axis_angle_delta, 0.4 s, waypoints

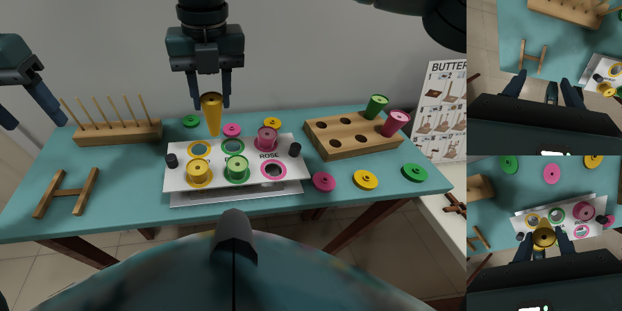R 434 41 187, 0 0 -100, 12 -99 0, 43. L 369 329 197, 0 1 -100, 12 -99 -1, 68. Base. Head 0 50. Camera 106 0 418, 64 0 -77, 0 -100 0

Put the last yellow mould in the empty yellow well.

right position: -1.3 3.7 -2.6; gripper: 3.8
left position: 0.0 0.0 0.0
base: 0.0 0.0 0.0
